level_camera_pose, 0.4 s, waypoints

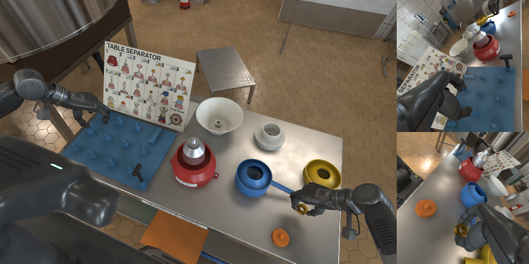R 352 765 265, 0 100 0, -82 0 58, 27, tips 15 24 124, 23 65 125, 6 67 125, -10 41 56, -22 42 51. L -348 615 510, 0 100 1, -92 0 -38, 42, tips 15 -18 125, 23 -75 126, 6 -75 125, -10 -40 66, -22 -39 59. Base. Camera 810, 1 79 61, 100 -1 0
R588691316500600500418500558027t500500500i500500500m500500500r500500500l500500500 L413654377500600501408500462042t500500500i500500500m500500500r500500500l500500500 B500500500

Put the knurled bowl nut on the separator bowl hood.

R568680327500600501405500533012t501511498i499496499m500494498r499501500 L413654378500600501408500462042t500500499l501500499
